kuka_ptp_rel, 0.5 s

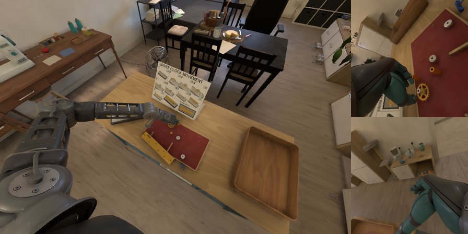R joints -56 10 68 144 54 -58 86, 254 -553 293, 78 25 -57, 9 -95 -29, 96, tips 15 -12 123, 21 106 124, 4 106 125, -13 107 122. L joints 45 69 -76 104 68 -25 -34, 513 295 79, 33 16 -93, -43 90 0, 27, tips 15 -26 125, 24 -68 125, 6 -68 125, -10 -40 66. Torso joints 418. Base. Head 36 59. Camera 215 40 787, 42 31 -85, 59 -81 0

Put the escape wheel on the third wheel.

L: PTP_REL {A1 -0.95, A2 -1.62, A3 -0.75, A4 -2.57, A5 0.81, A6 1.68, A7 -2.30}
L: GRIP(14.6)
L: SET_thumb({thumb_x -0.1, thumb_y -6.9, thumb_z 0.0})
L: SET_index({index_x 0.0, index_y 6.6, index_z 0.0})
L: SET_middle({middle_x 0.0, middle_y 5.9, middle_z 0.0})
